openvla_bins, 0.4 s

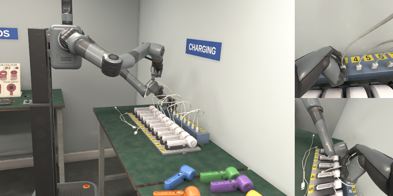R 38 -109 1697, -13 96 24, 21 -21 95, 0, tips 18 38 108, 24 50 109, 6 45 63, -14 43 56. L 164 90 1854, 20 97 -15, -82 8 -57, 0, tips 17 -35 107, 24 -53 109, 6 -45 64, -14 -43 56. Base. Camera 627, 5 -97 -25

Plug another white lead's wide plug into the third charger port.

128 128 128 128 128 128 0 128 128 128 128 128 128 128 128 128 128 128 128 126 136 131 126 137 130 1 130 128 128 128 128 128 128 128 128 128 128 128 128 128 128
